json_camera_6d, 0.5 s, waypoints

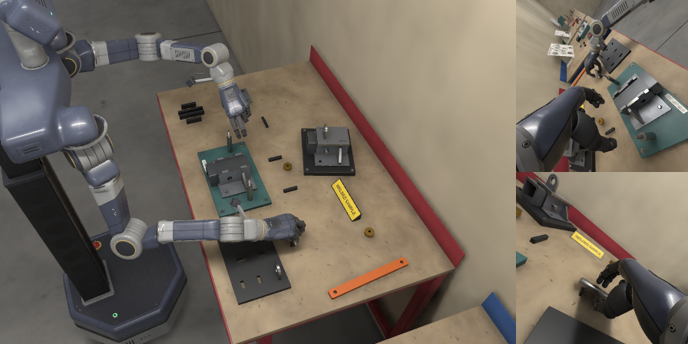R 103 190 1378, 40 48 78, 86 -50 -13, 29, tips 15 25 124, 24 69 125, 6 69 125, -10 40 66, -22 39 60. L -69 -154 1473, 20 58 79, -33 -72 62, 73, tips 15 -3 124, 24 -91 125, 6 -91 126, -10 -40 66, -21 -39 60. Base. Camera 1197, 0 -65 -76
{"right": {"position": [0.103, 0.190, 1.378], "rotation": [-0.325, -0.720, 0.613, 0.856, -0.499, -0.133], "gripper": 0.029, "thumb": [0.015, 0.025, 0.124], "index": [0.024, 0.069, 0.125], "middle": [0.006, 0.069, 0.125], "ring": [-0.010, 0.040, 0.066], "little": [-0.022, 0.039, 0.060]}, "left": {"position": [-0.069, -0.154, 1.473], "rotation": [-0.924, 0.379, -0.046, -0.325, -0.717, 0.616], "gripper": 0.073, "thumb": [0.015, -0.003, 0.124], "index": [0.024, -0.091, 0.125], "middle": [0.006, -0.091, 0.126], "ring": [-0.010, -0.040, 0.066], "little": [-0.021, -0.039, 0.060]}, "base": [0.000, 0.000, 0.000]}

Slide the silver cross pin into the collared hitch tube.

{"right": {"position": [0.103, 0.190, 1.378], "rotation": [-0.325, -0.721, 0.612, 0.856, -0.499, -0.133], "gripper": 0.014, "thumb": [0.015, 0.032, 0.124], "index": [0.024, 0.060, 0.125], "middle": [0.006, 0.060, 0.125], "ring": [-0.010, 0.040, 0.066], "little": [-0.021, 0.039, 0.059]}, "left": {"position": [-0.069, -0.154, 1.473], "rotation": [-0.923, 0.384, -0.039, -0.325, -0.719, 0.615], "gripper": 0.074, "thumb": [0.015, -0.003, 0.125], "index": [0.024, -0.091, 0.125], "middle": [0.006, -0.091, 0.126], "ring": [-0.010, -0.040, 0.066], "little": [-0.021, -0.039, 0.059]}, "base": [0.001, 0.001, 0.000]}
